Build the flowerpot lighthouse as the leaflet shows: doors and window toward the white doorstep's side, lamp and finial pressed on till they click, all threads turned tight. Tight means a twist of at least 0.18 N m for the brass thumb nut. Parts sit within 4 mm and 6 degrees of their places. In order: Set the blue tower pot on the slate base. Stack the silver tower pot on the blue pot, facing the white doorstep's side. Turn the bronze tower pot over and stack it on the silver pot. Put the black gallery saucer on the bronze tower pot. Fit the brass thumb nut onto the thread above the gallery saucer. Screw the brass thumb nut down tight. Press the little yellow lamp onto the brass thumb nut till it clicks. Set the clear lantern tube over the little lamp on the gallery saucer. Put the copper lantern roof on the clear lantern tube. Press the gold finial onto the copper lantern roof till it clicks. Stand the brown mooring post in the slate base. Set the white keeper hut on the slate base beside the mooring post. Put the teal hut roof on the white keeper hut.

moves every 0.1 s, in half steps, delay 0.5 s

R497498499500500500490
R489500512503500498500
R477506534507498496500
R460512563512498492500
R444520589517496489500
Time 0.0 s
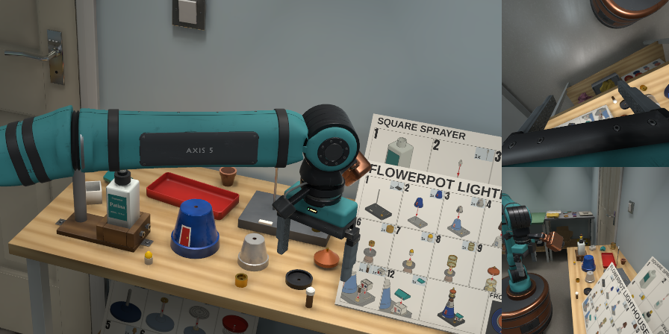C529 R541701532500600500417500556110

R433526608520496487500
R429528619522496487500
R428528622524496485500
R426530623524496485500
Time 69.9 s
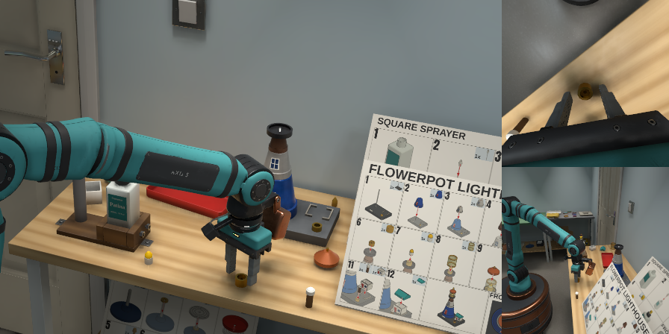C529 R512764603500600500425499566042

R497498500500500500474
hold
hold
hold
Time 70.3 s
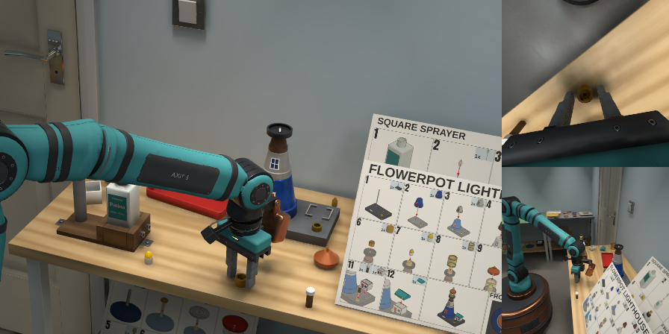C529 R512765603500600500425500566026

R500476500
R500452503
R502422511
R504402523
R508390543
R514386562500498500500
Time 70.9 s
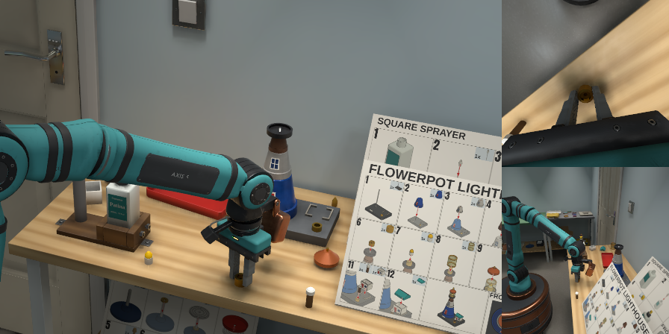C529 R512765603500600500425500566026

R518386575
R520388584500496500500
R522390587
R523392591
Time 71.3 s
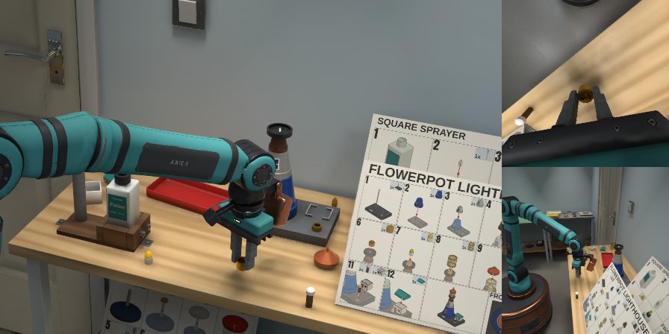C529 R513751606500600500425500566026

R523396593500498500500
R523398596
R523400599500496500500
R525402602
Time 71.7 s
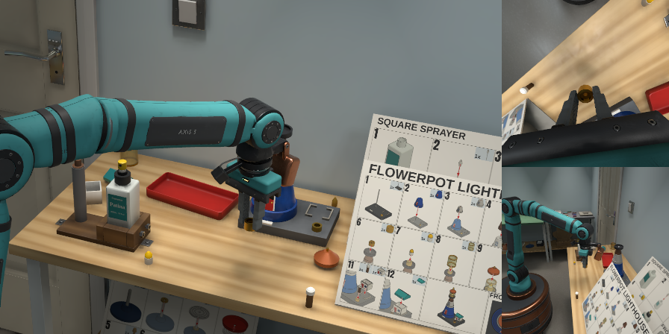C529 R517734619500600500424500565026

R526404603500496500500
R527404602
R526406602
R526410602500498500500
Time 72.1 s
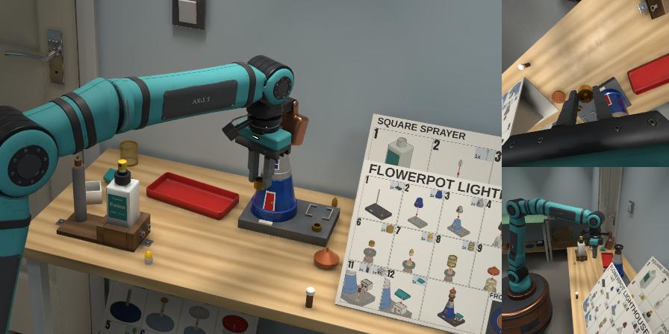C529 R521718634500600500423500564026

R524432601
R522460592500496500500
R515496567
R508522539
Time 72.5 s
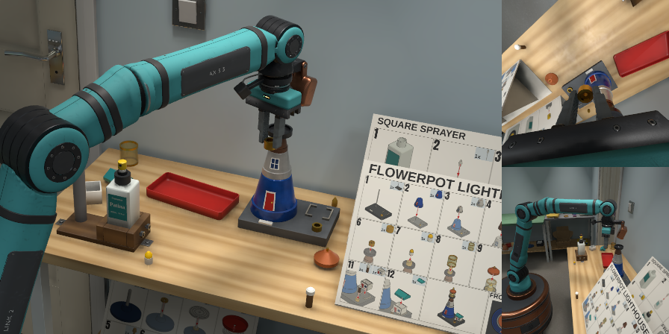C529 R525703650500600499422500562026

R504526515
hold
hold
hold
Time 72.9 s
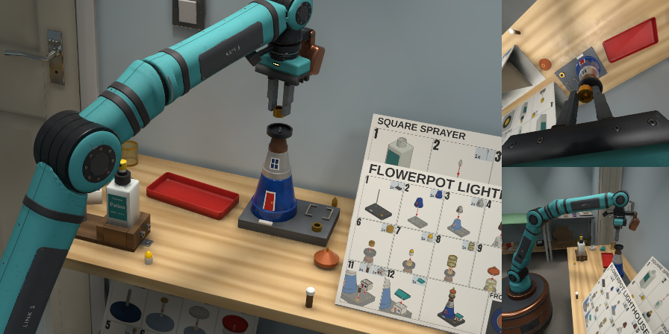C529 R529695665500600499421500561026

hold
hold
hold
R497510500
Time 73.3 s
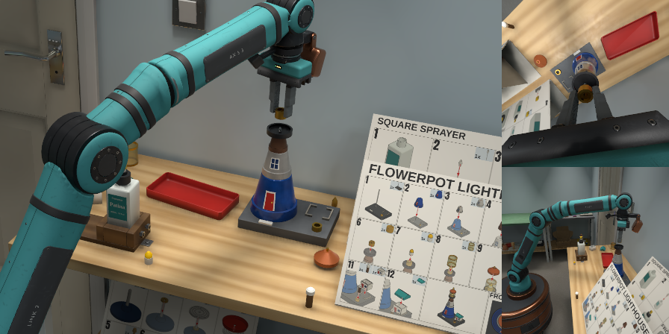C529 R530698667500600499421500561026

R496520498
R498530497
R498530497
R498526497
R499520498502506499500
R497512500502542499500
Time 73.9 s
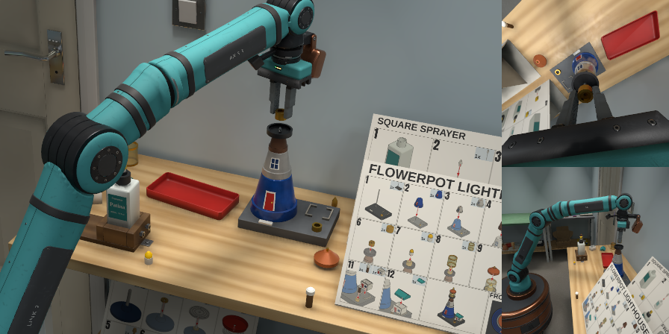C529 R530700667500600499421500561026

R497504500502582499500
R496500498500612500500
R497498500500626500500
R497498498500632500500
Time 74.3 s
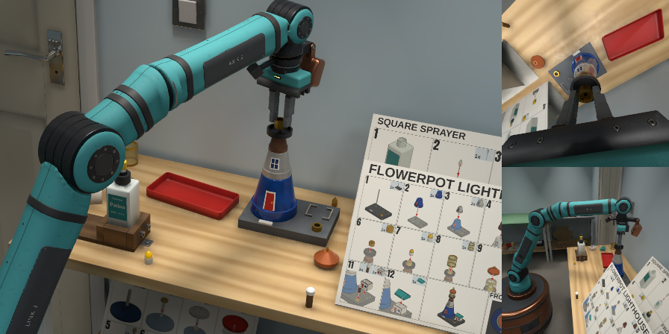C529 R530705667500600499421500561026

R496498498500634500500
R496498499500636500500
R496498500500636500500
R496498499500636500500
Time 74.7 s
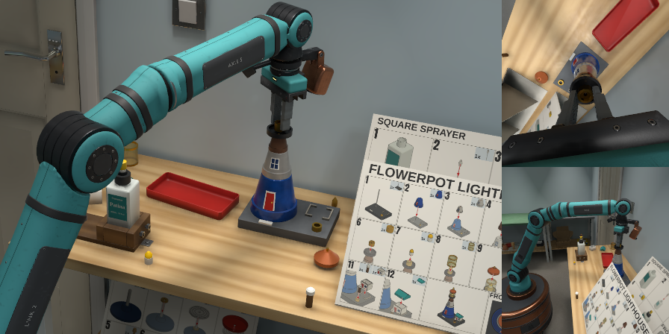C529 R530706667500600500461500592026

R497498499500634500500
R496498498500634500500
R496498498500636500500
R497498498500636500500
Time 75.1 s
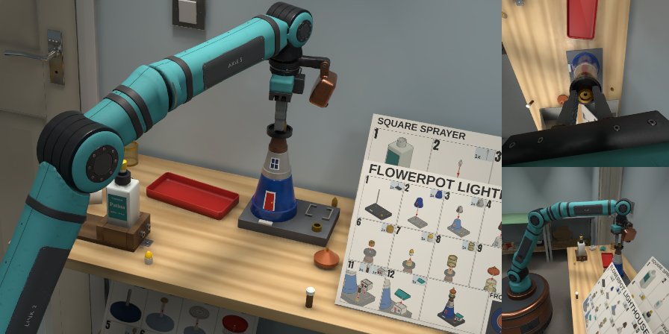C529 R530706667500600500525500597026

R496498498500636500500
R496498499500634500500
R496498498500628500500
R496498498500594500500
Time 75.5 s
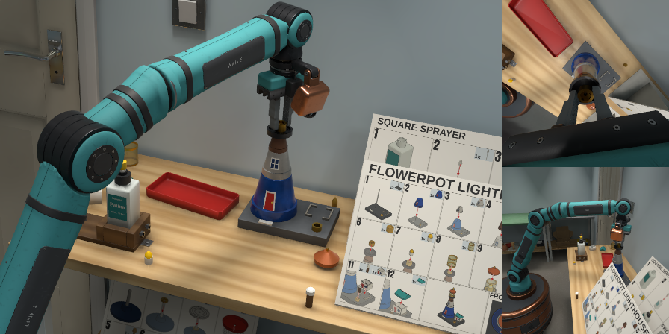C529 R530706667500600500588500547026

R496498499500554500500
hold
hold
hold
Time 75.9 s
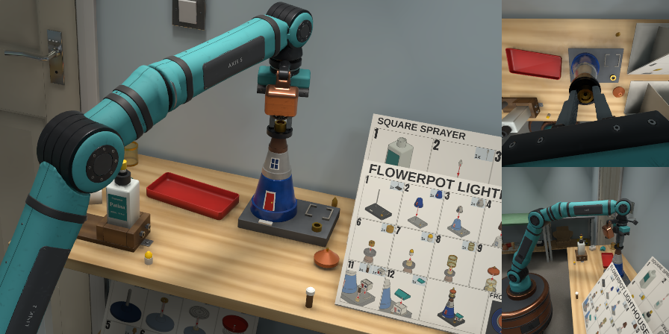C529 R530706667500600500597500475026

hold
R495498498500500500511
hold
hold
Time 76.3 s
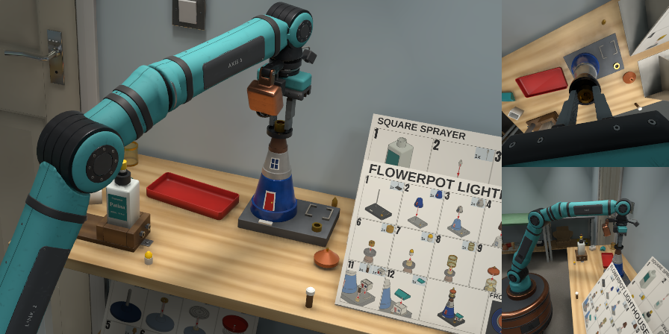C529 R530706667500600500588500453026

R499498498
R499498498500492500500
R499498498500454500500
R499498498500410500500
